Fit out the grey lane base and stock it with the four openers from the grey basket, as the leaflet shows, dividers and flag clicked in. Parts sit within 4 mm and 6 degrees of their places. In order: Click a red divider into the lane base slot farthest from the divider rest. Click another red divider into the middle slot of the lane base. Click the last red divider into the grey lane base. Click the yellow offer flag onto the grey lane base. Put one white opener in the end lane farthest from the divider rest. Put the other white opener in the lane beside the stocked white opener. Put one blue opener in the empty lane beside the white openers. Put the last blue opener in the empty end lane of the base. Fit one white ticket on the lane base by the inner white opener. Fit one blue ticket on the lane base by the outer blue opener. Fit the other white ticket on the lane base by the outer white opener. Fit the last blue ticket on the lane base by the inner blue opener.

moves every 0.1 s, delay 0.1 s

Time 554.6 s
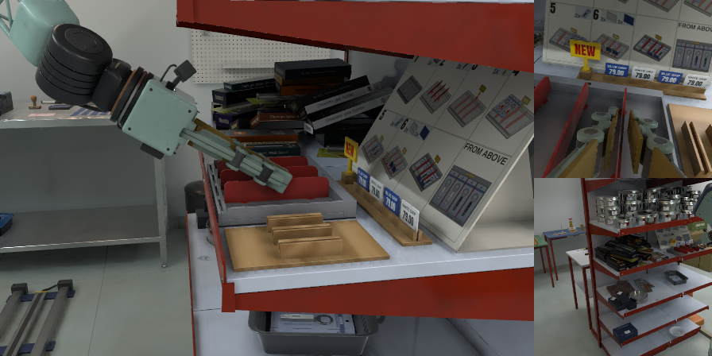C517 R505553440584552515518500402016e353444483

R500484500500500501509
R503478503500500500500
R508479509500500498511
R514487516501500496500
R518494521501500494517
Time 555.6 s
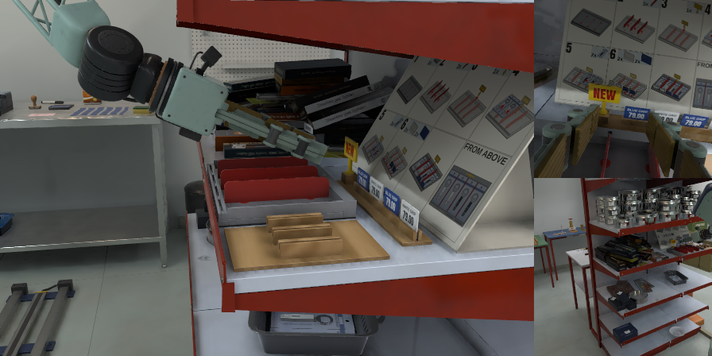C517 R520544458590539517518500402068e359444491

R516500519501500493500
R508500510
hold
hold
hold
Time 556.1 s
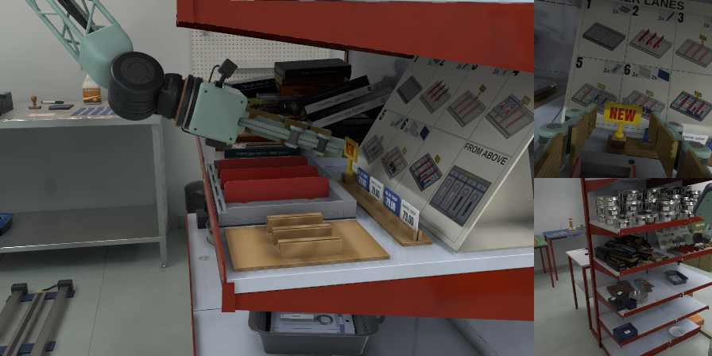C517 R528545467594530517518500402074e365448494

R501501500
R507502501
R513503503
R518505503
R519504503500500499500
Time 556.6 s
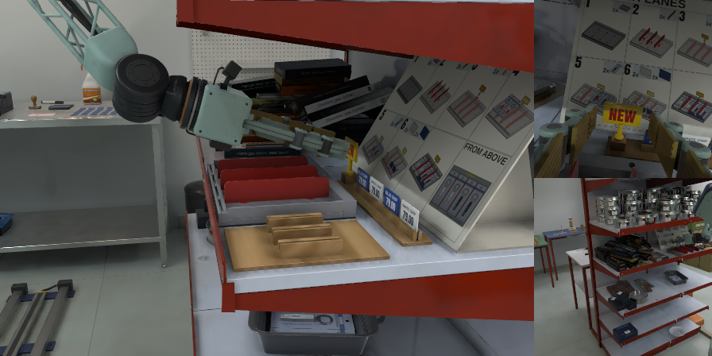C517 R531546467594530518519500402074e367449494

R517505503
R512503503
R506500501
hold
hold
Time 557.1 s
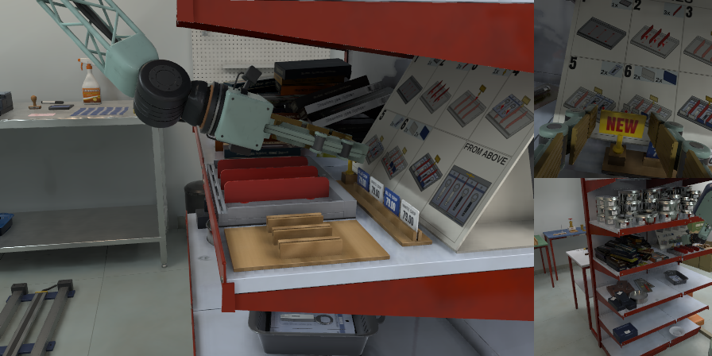C517 R538547469594530518519500402074e372454494

R500500500500500500460
R500500500500500500460
R500500500500500500460
R500500500500500500460
R500500500500500500490
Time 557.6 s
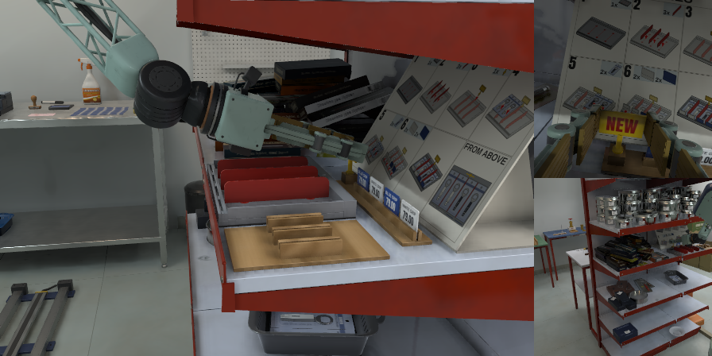C517 R538547469594529518519500402059e372454494

R500500500500500500490
R500500500500500500490
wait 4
R501500493
R503500486
R503498484
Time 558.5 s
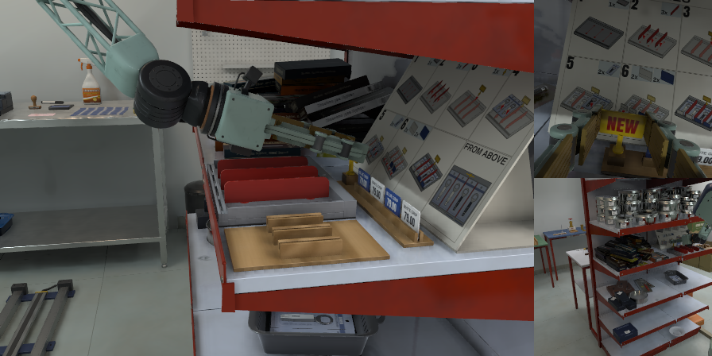C517 R539547467594530518519500402058e372454493

R502494486
R498485491
R494479497
R484484500
R476494499
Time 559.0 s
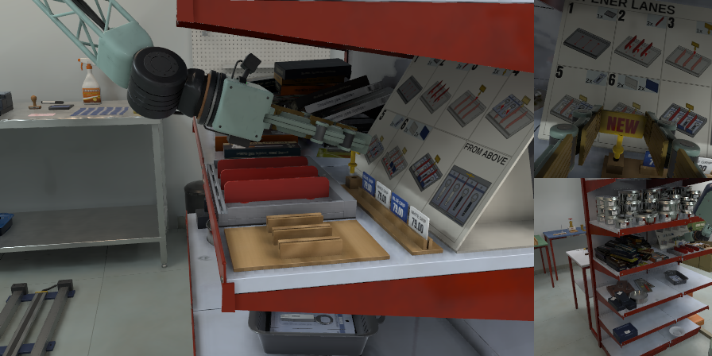C517 R537541462594529518519500402058e370454491

R474498498500499500500
R477501500500497501500
R485504500
R493505499
hold
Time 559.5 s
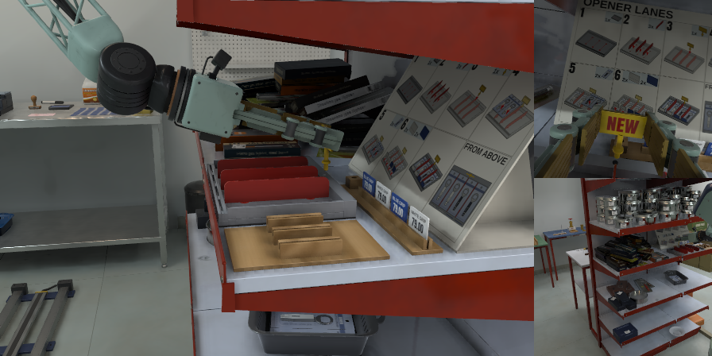C517 R526541461594530519520499402058e362447491

R500502500
hold
hold
R500502501
R499503501
R499505501
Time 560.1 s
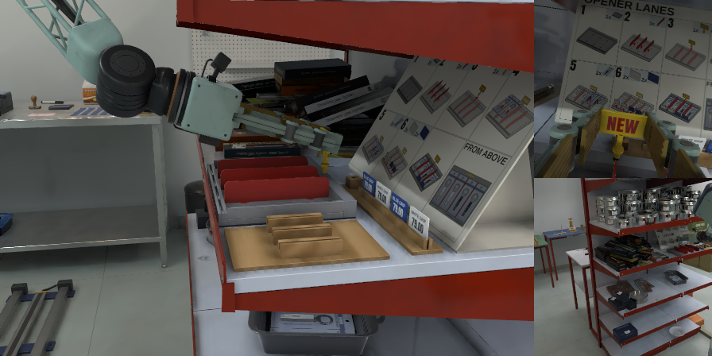C517 R526542461593530519521499402058e363448490

R500505500
R501505500
R500502500
hold
hold
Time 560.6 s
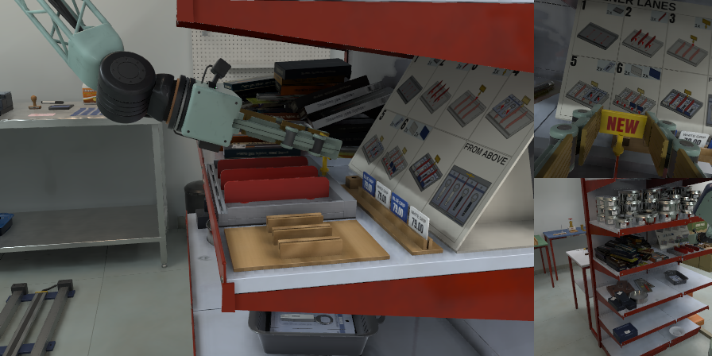C517 R526544461593530519520499402058e363448490

R500505500
R500509500
R500513500
R500513500
R501515500
